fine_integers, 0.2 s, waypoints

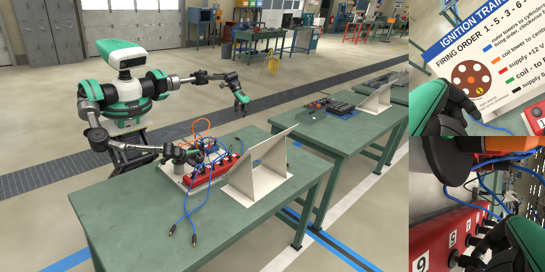R 577 142 113, 66 39 -64, -50 86 1, 1, tips 15 37 124, 15 62 126, 6 45 63, -10 43 56, -22 42 51. L 508 473 312, 0 -1 -100, -99 -14 0, 16, tips 15 -25 124, 15 -68 125, 7 -44 74, -10 -41 66, -21 -39 60. Base. Camera 1429 -570 917, -67 56 -48, 63 78 4
57693,14229,11259,-5867,21987,2903,143,1550,3706,12433,1533,6239,12589,617,4459,6285,-1008,4274,5641,-2232,4200,5122,50801,47327,31172,23715,-20497,135,1602,1535,-2499,12394,1538,-6843,12528,662,-4359,7395,-959,-4055,6615,-2149,-3933,5952,0,0,0

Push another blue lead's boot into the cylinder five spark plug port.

57783,14159,11074,-5873,22000,2871,0,1658,4915,12032,1757,4743,12096,598,4458,6266,-1016,4285,5630,-2201,4217,5127,50855,47307,31164,23715,-20497,128,1595,1540,-2496,12391,1530,-6849,12526,658,-4366,7394,-959,-4056,6557,-2138,-3938,5897,0,-10,0
